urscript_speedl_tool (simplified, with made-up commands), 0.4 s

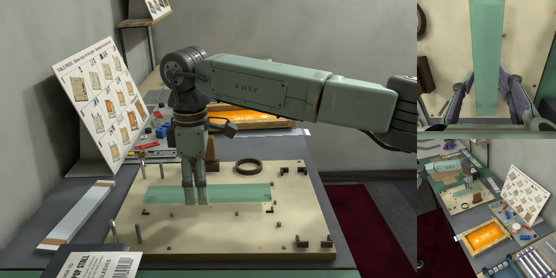R -49 392 614, 0 100 0, -7 0 -100, 49. Base. Camera 454, -3 42 91, 100 7 0

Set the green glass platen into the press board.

speedl(in_tool([-0.002, 0.002, 0.022, 0.00, 0.00, 0.00]), a=5)
rq_move(170)
set_base([0.000, 0.000, 0.000])
